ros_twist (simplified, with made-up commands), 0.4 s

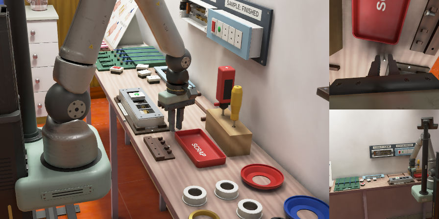R 380 105 21, 0 0 -100, -96 -28 0, 18. Base. Camera -50 -1048 619, 29 87 -40, 95 -31 3

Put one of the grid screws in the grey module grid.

twist: {linear: {x: 0.000, y: 0.000, z: -0.018}, angular: {x: 0.00, y: 0.00, z: 0.02}}
gripper: {position: 0.018}
cmd_vel: {linear: {x: 0.000, y: 0.000}, angular: {z: 0.000}}
